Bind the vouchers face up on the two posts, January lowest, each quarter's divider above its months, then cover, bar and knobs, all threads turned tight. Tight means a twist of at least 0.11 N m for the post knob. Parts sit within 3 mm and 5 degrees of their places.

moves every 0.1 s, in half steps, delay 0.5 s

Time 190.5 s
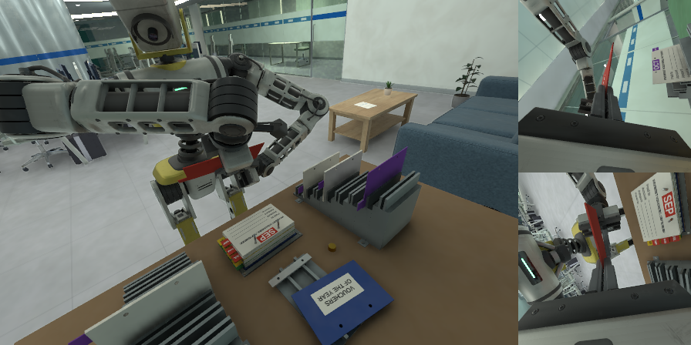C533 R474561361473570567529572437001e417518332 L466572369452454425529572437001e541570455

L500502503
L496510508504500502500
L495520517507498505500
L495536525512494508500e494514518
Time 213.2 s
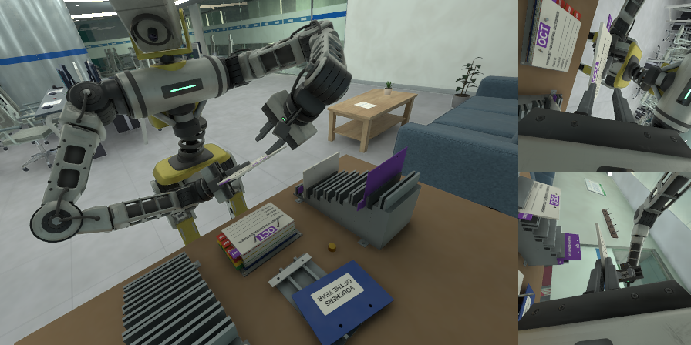C533 R484586390594466509465412533004e376582345 L494566377444572541447431549027e538516425

R493552485521510519500 L472580491471494496500
R497552484518506516500 L478566492476494496500
R500544484512504511500 L485548494482494497500
R504532486507502505500 L489532496487496497497
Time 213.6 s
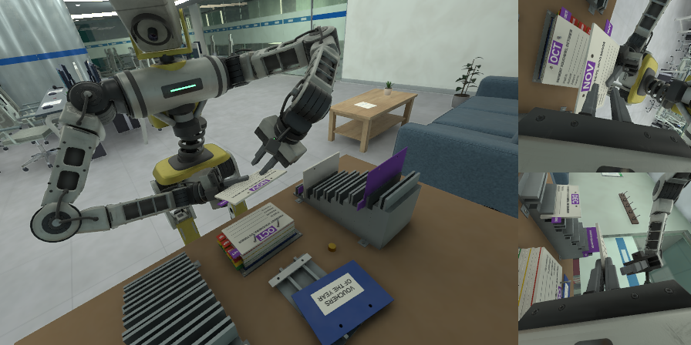C533 R481597387599483496484403517004e373584348 L488583375445581522442444560022e542521429

R505516493
L499504498498500501500
hold
hold
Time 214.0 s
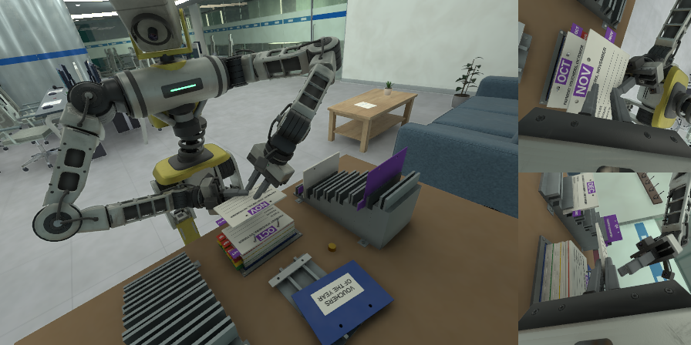C533 R480608384599498488498400502004e371586350 L483600374447585503439459567022e544527431

hold
hold
hold
R505500491 L510498510499502496500
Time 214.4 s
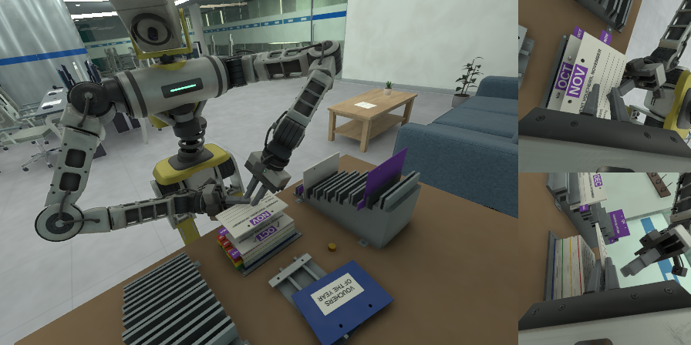C533 R481612383599500487499400500004e372586350 L482603373448585499438462569019e544528431

R513502481 L523494522500502490500
R516506479501500502500 L540488537499504486500e511466532
R515510483 L556482550498506481500e515456550
R508514491 L569478563498508476500
R503516497501500502500 L581478571499510473500
R498516501 L586482572499510473500
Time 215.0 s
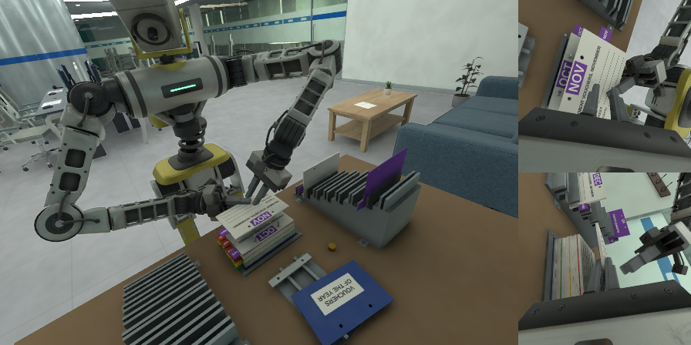C533 R482612381599499488499400500004e372586349 L484602376451587499437465569019e545526433

R498516501 L588484570500508474503e513494590
R500510500 L590488569500508474500e512510594
L591492568500508477500e508526599
L594494565500506477500
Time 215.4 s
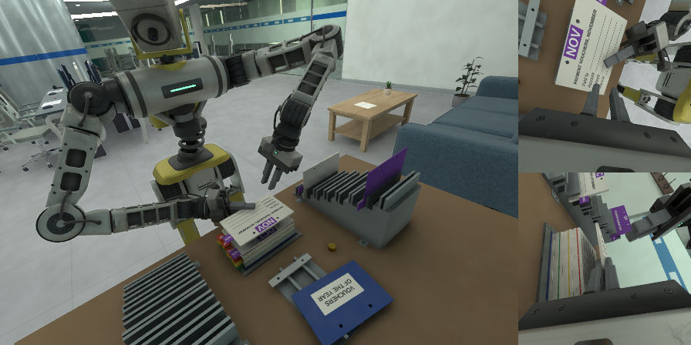C533 R484615378599501488500400499004e374586349 L499598388466594500436477573019e548517447

L594498562501506479504
R499500498 L585500554500506482500
L575502548501506486500
L555502536500504490500
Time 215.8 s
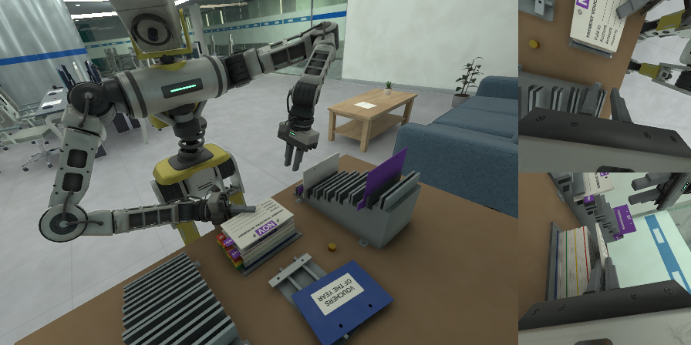C533 R484617379599501488501400498004e374587350 L518595404484599500437490577022e551519468

L536502522499502493500
L518502509
hold
L500500500
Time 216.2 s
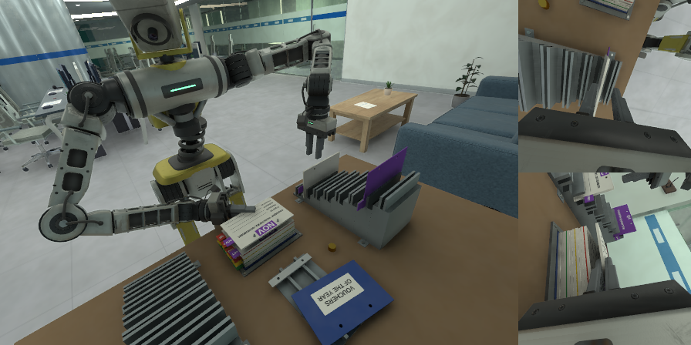C533 R484617378599501488501400498004e374587350 L537595416497600500440498580026e549524485

hold
R500498500500500500510 L500502500
R501498502500500500505 L502514499
R501496502 L502532499
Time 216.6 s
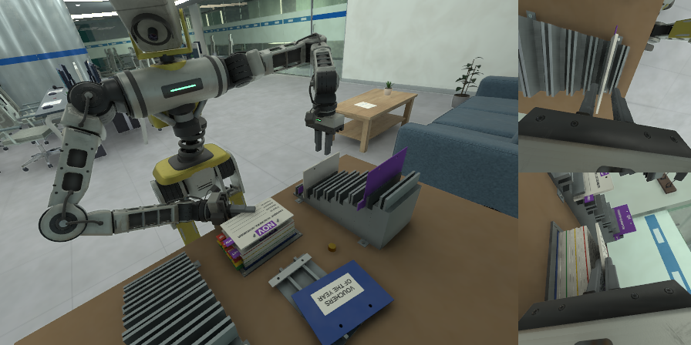C533 R484617378599501488501400499004e374587350 L542595419500600500441501581026e548525489

R501496502502500499504 L502552499e506516488
R500496500 L500564500e506524485
R497498503 L500556500500500500500e506520488
R492498509 L500538500500500500474
R487498519 L499518498
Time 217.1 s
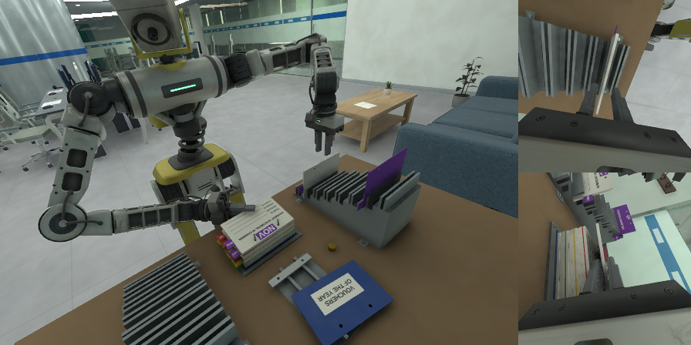C533 R484617379599501488501400498009e374587350 L542597419500600500441500581026e548526488

R483498524e494504502 L500502500
R480496529
R480490532496500498504
R487480526492498493500 L500496500
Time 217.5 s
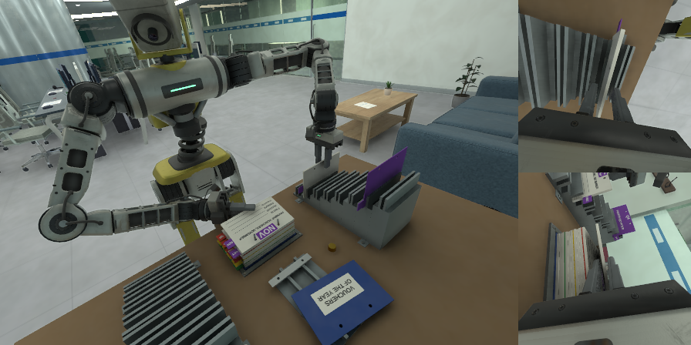C533 R484616379599501487500400498013e374586350 L542609418500600500441500581026e549530486

R499472514487494487503 L500492500
R505466506484494487500 L500482500
R508464504484494487503 L499470498
R508464504483494485500 L499450498
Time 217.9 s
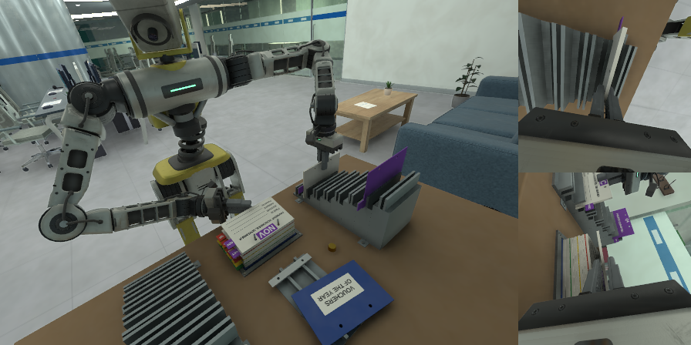C533 R480615385599501487500400498014e372588351 L542611419500600500441500581004e549530486

R508464504483494485504 L499434498
R507464505483494485500 L493418495501500502500
R508464504485494484503 L484408490504498505500
R508466504486494486500e516488485 L465412477508496507500e507462464
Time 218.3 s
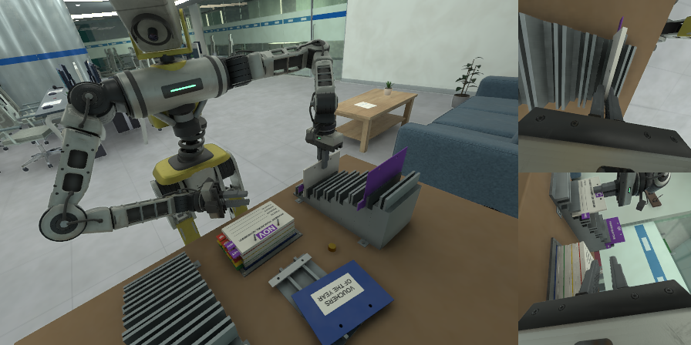C533 R479609388599491491492401508023e372587350 L542608419500600500441500581004e549530487

R508466504484494487503 L448422465512496511500
R505464503483494485500 L439432454515496516500
R507464505484494487504 L434440448518494519500
R507466505484494487500 L435448442522492521500
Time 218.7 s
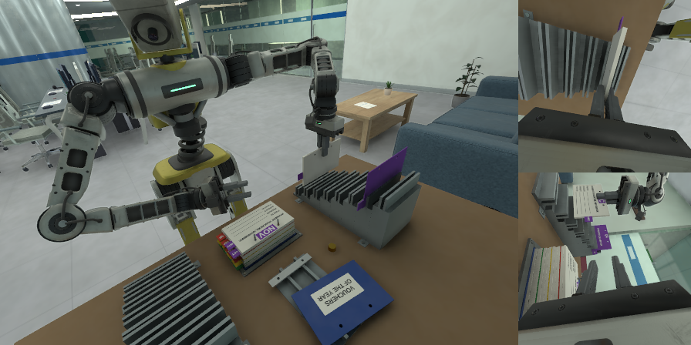C533 R481601389598479498480404520030e374586348 L541592418499600501441499580004e548527488

R507466505483494485503 L437454438523492522500e491464397
R507466505485494484500 L441460437523490522500e485472399
R507464505486494486500 L445466439523490525500e482486404
R508464504484494487500 L448474439523490525500
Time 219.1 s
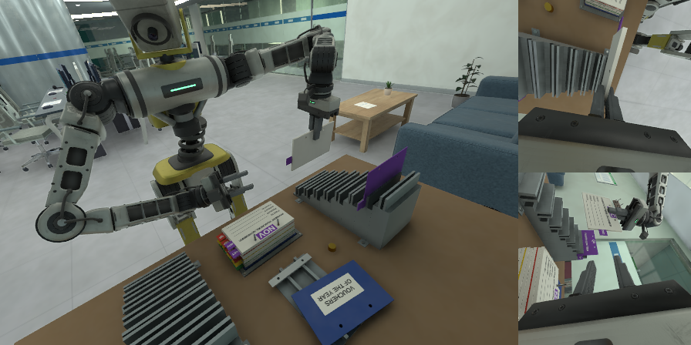C533 R483593389595469505469410530037e377583345 L529575409490599510439486578004e550517472

R510464500484494487495 L451478439523492525500
R513462494488494489500 L452478438525492524500
R518462490491496492493 L454478440523490522500
R518468488 L454488453519492520500
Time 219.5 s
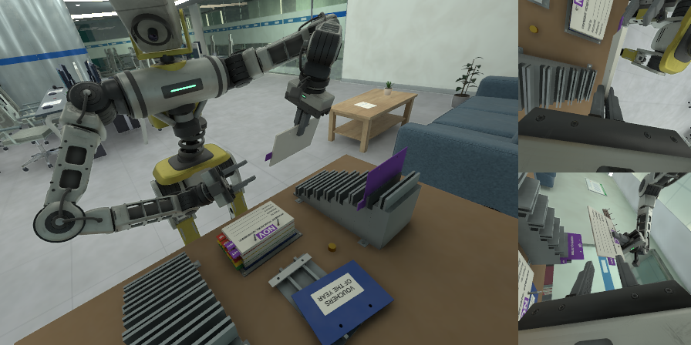C533 R484585391591460514458418539040e380581343 L516565396472592526438462569004e547511449

R517476489499500498496 L456498468515494516500
R512484490 L467510488510496510500
R509490492 L478516502
R505496496 L489510506
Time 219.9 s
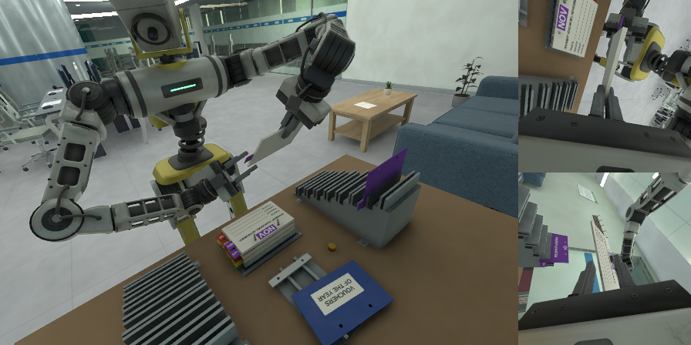C533 R487577390586454522449426545028e383577340 L505560382454579540443439555004e540514429

R500498500
hold
R500500500500500500476
hold
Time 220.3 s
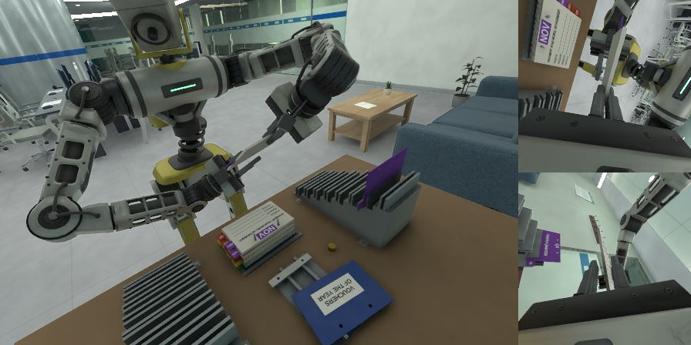C533 R490572388585453523448428546024e385576339 L496561377445569546448428546004e537518423

hold
hold
L500500500500500500526
hold
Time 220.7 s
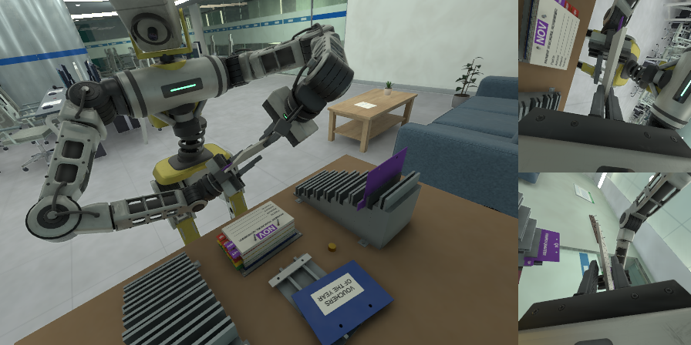C533 R490572387585453523448428546024e385576339 L496561377445570546448428546004e537518423

hold
hold
R498500501
R492510506501500502500
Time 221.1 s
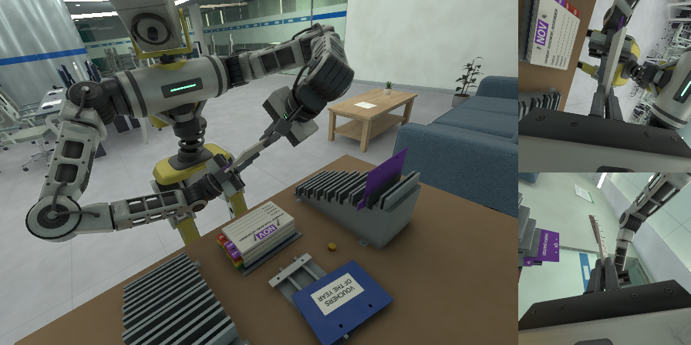C533 R490572387585453523448428546004e385576338 L496561377445570546448428546009e537518423

R486522511505502506500
R477536513510504510500e482516512
R473546514516506513500e477520516 L498502501e500494503
R477550506521510519500e474522521 L496512501496498501500
R482552497525510521500 L490526498492498499497
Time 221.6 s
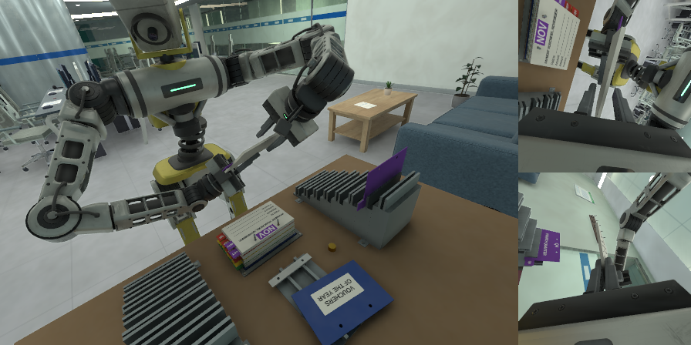C533 R490572388586453523448428546004e384576339 L496561377445570546448428546030e537518423

R488550492526510523500 L486546496485496497500
R490548488526510523500 L479562494479496496497
R488548489526510523500 L474576493473494496500
R488548489526510523500 L471588493468494495500
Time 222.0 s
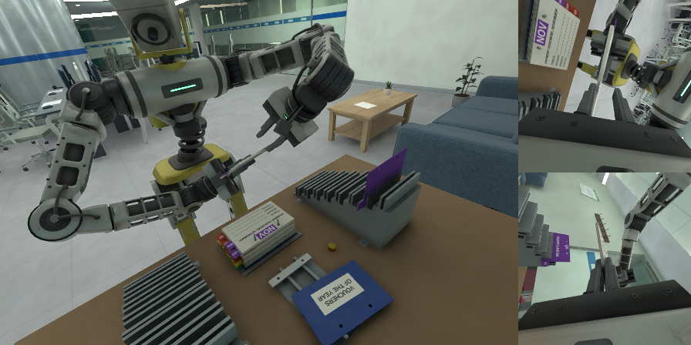C533 R485581390590460515457419540004e379580343 L495562377444570545448428547030e538517424

R490548488526512523500 L470594491465494495500e517526525
R490550488523512522500 L470592491468492495496e514526520
R493552485522510521500 L472580491471492496500e511524517
R497552484518508516500 L478566492475494497500
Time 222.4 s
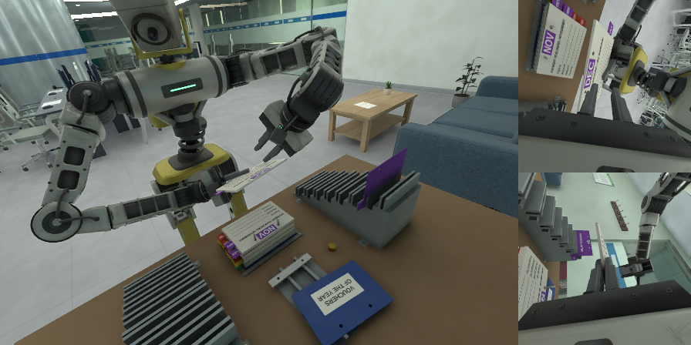C533 R482592388597474501475407525004e374584347 L492573376445576534445436554025e541521427

R501544486512504511500 L485546494482496497500
R506530488507502505500e509498498 L489530496487498497500
R504516492 L494516499
hold
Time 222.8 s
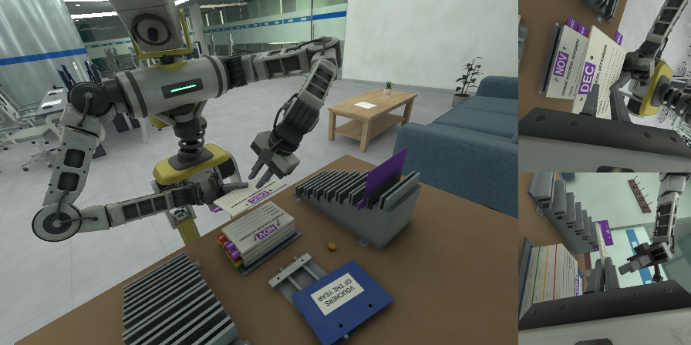C533 R480603386599492490493401508004e370586350 L485593375447584512440453565021e544527431

L500500500
hold
R500500500
hold
